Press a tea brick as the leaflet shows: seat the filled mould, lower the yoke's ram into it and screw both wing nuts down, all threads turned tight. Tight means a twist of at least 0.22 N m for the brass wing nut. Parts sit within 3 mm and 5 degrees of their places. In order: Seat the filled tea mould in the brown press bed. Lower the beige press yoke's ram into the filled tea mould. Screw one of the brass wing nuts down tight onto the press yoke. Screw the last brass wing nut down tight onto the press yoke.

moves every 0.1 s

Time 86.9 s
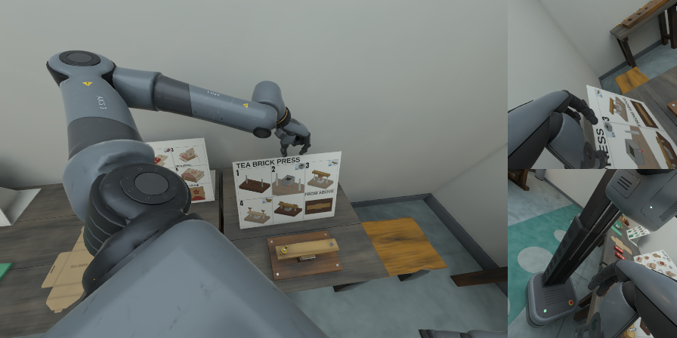C551 R597621232500600500400500500058t517509623i527584625m506584624r484584621e605537160 L532604357500600500407500464026t516483623i526424625m506456575r487460567e422538331 E541550

L460504533500477501500
L460507531500476500500
L460511529500477500500
L459515527500477501500
L459519526501478501500
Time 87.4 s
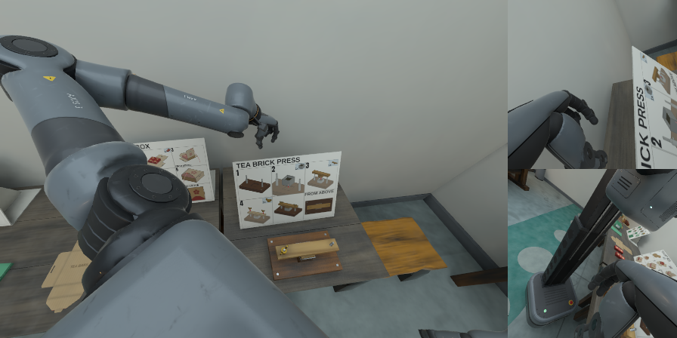C551 R597621232500600500400500500058t517509623i527584625m506584624r484584621e605537160 L509609374500600499432499427026t516483623i526424625m506456575r487460567e414531322 E541550

L460522524501479500500
L462526522500480500500
L465530520500481500500
L467534518500483501500
L470538516500484501500
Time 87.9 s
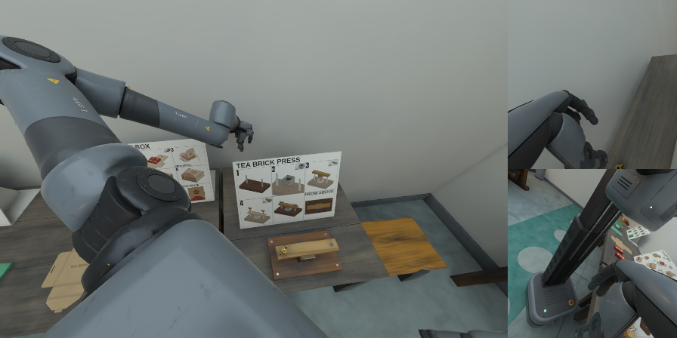C551 R597621232500600500400500500058t517509623i527584625m506584624r484584621e605537160 L489624386500600499463499407026t516483623i526424625m506456575r487460567e413532321 E541550

L475539514501486500500
L480539511501489500500
L485537508500492500500
L489535506500494500500e507519511
L492535504501495500500
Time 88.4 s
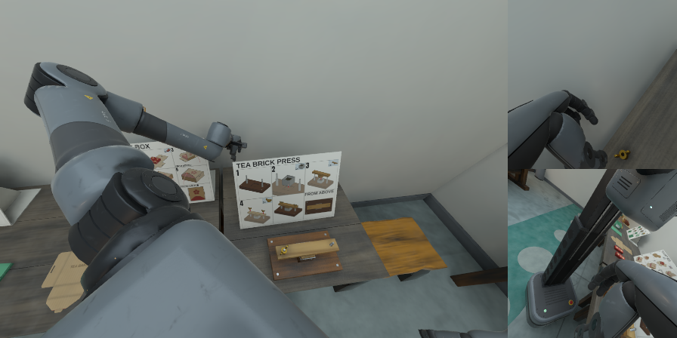C551 R597621232500600500400500500058t517509623i527584625m506584624r484584621e605537160 L478646392500600499482499402026t516483623i526424625m506456575r487460567e415543327 E541550

L495534504501497500500
L496535503500498500500
L498534503
L499528501
L500520500
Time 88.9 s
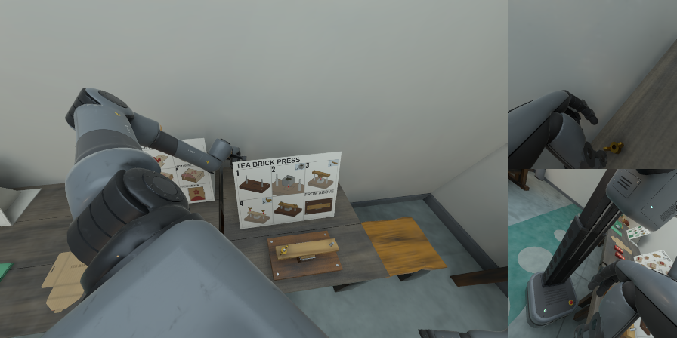C551 R597621232500600500400500500058t517509623i527584625m506584624r484584621e605537160 L477664393500600500485500401026t516483623i526424625m506456575r487460567e418555330 E541550

L501510500
hold
hold
hold
L499506498t501498500i500503500
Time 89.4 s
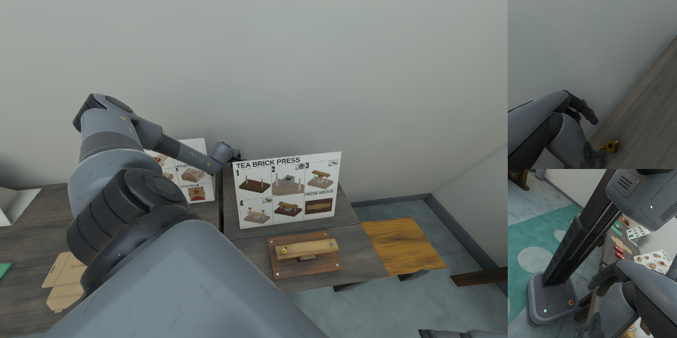C551 R597621232500600500400500500058t517509623i527584625m506584624r484584621e605537160 L477667394500600500485500401026t516483623i526424625m506456575r487460567e419558331 E541550

L500514497t500496500i499508500
L501520497t500496500i499505500
L501521497t500496500i500505500
L500519498t500496500i500504500
L500515500
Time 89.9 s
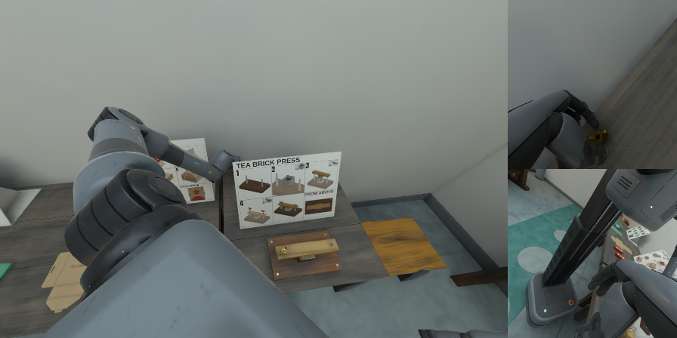C551 R597621232500600500400500500058t517509623i527584625m506584624r484584621e605537160 L477677392500600500485500401016t517477623i525432625m506456575r487460567e421565331 E541550

L500508500t500496500
Lt500499500i500502500
Lt500495499i499506499m500500499r500500499
Lt501492498i499510497m500500497r500500497
Lt500494499i499507498
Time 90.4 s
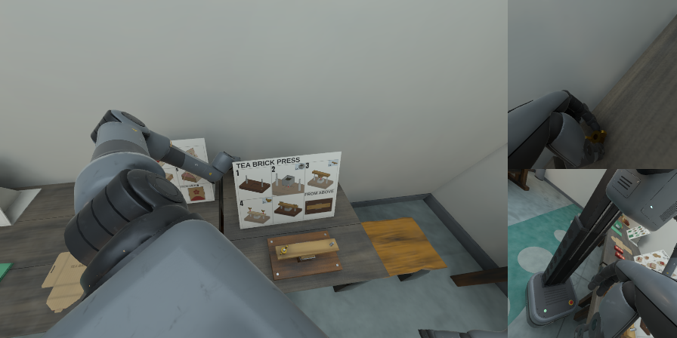C551 R597621232500600500400500500058t517509623i527584625m506584624r484584621e605537160 L477679392500600500485500401007t517471622i525440623m506456573r487460565e421567331 E541550

L500499501t501493499i500507498m500500497r500500497
L500498501m500500497r500500497
Lt501493498i499506498m500500497r500500497
Lt501493498i499507498m500500497r500500497
Lm500500497r500500497
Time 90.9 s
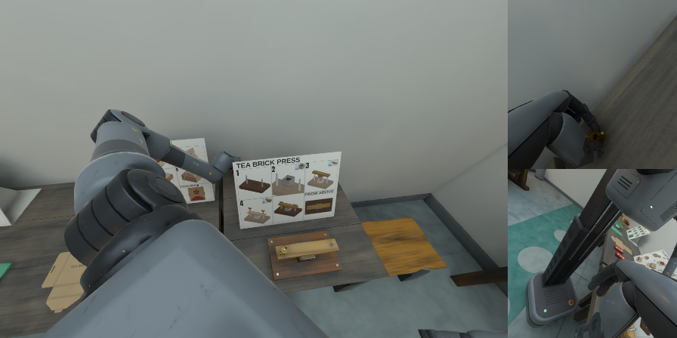C551 R597621232500600500400500500058t517509623i527584625m506584624r484584621e605537160 L477678392500600500485500401005t516470622i525440624m506456568r487460560e421567331 E541550

L500499500m500500497
L500495500t502493499m500500497r500499498
L499490500500501500500m500500497r500499498
L498482501500502500500
L497475501500503500500e495477500
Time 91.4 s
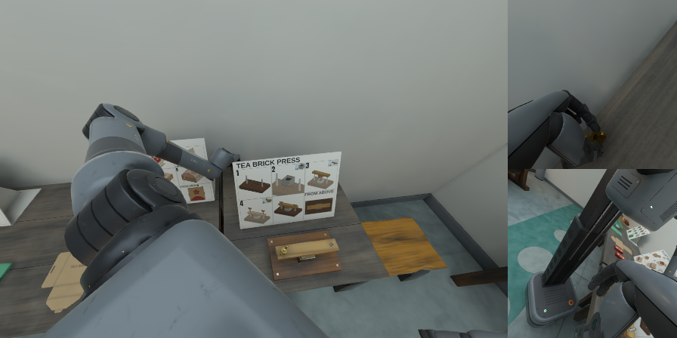C551 R597621232500600500400500500058t517509623i527584625m506584624r484584621e605537160 L476672393500600500483500401005t516470623i525440624m506456564r487459557e420563331 E541550

L496468502500505500500t502492498i499508498m500499499r500499499
L497463501500506500500
L500462500500508500500
L502462499499509500500
L505462497499510500500t502491498i499509497r500499500
